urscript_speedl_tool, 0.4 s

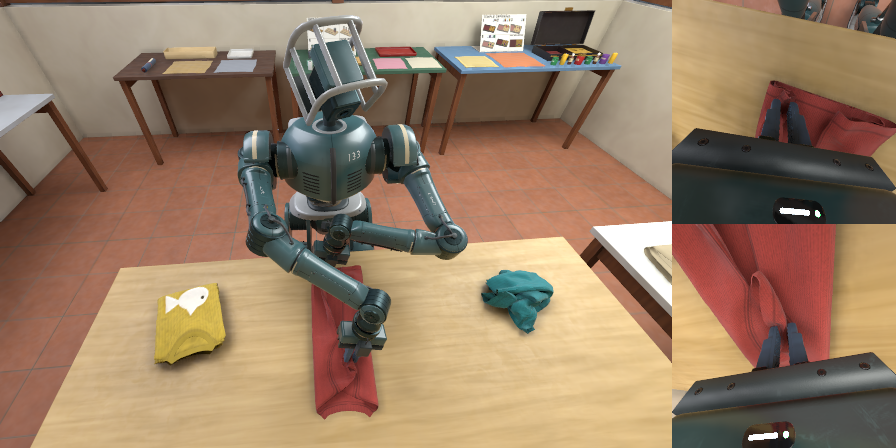R 45 813 339, -23 96 -14, 97 24 6, 13. L -39 819 621, -28 96 -2, 96 28 7, 11. Base. Camera 842, 0 70 72, 100 -1 0

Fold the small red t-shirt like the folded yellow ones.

speedl(in_tool([-0.001, 0.020, -0.005, -0.24, -0.02, 0.02]), a=5) # right
rq_move(222) # right
speedl(in_tool([-0.001, 0.009, -0.003, -0.30, 0.00, 0.00]), a=5) # left
rq_move(222) # left
set_base([0.000, 0.000, 0.000])
